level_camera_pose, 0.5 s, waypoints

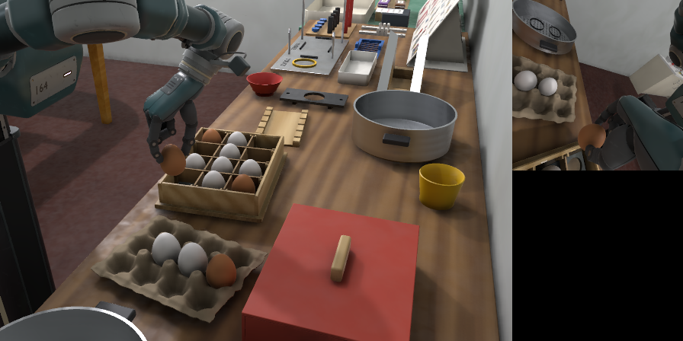R -147 438 819, -2 100 -1, -83 -2 -56, 19, tips 15 24 124, 16 73 125, 7 45 63, -10 42 56, -22 41 51. Base. Camera 566, 0 50 86, 100 0 0
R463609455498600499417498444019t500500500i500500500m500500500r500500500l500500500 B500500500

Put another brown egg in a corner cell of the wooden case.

R466615465498600501415499448004t502522493i503478494
